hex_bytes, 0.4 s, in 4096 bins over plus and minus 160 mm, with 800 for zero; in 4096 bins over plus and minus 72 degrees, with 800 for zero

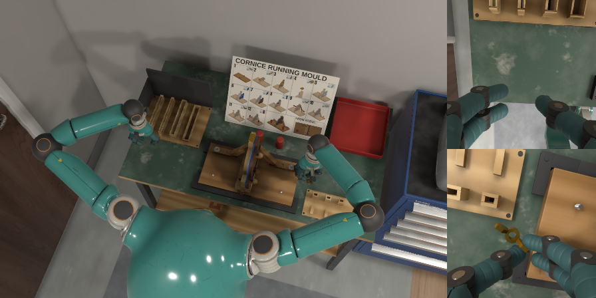R 262 1625 674, -4 100 -7, -100 -4 1, 0, tips 0 -4 141, 12 9 144, -12 18 147. L -346 1541 787, 0 100 0, 96 0 -26, 28, tips 0 23 146, 12 -22 147, -12 -22 147. Base. Camera 1718, -3 90 44, 100 3 0

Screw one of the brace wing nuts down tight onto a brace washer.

6A296282F82B83E4FCFFA800800800800800800800800800800800800800800800C71800800800800800800800800800800800800
